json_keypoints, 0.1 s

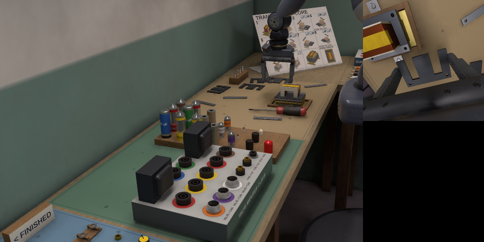R 426 -86 875, 1 0 -100, 100 1 1, 95. Base. Camera 28 1426 1329, 45 -81 -37, -89 -46 -7
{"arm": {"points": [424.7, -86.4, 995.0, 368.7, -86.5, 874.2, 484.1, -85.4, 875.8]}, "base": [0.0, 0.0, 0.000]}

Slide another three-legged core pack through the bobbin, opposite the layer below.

{"arm": {"points": [375.0, -82.8, 1000.7, 323.0, -83.0, 880.3, 428.9, -81.9, 881.1]}, "base": [0.0, 0.1, 0.000]}
